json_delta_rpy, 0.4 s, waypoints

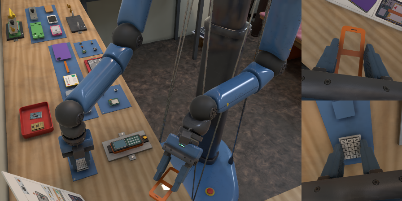R 578 -168 27, -2 -3 -100, -82 57 0, 32. L 533 128 113, 76 -3 -65, -3 -100 1, 47. Base. Camera 933 339 796, -63 -42 -66, -56 83 1

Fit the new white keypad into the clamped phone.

{"right": {"position": {"x": -12.7, "y": 6.3, "z": 29.9}, "rotation": {"roll": 0.0, "pitch": 0.0, "yaw": 6.4}, "grip": 0.32}, "left": {"position": {"x": 0.0, "y": 0.2, "z": 0.3}, "grip": 0.40}, "base": {"forward": 0.0, "left": -0.1, "turn_left": 0.0}}
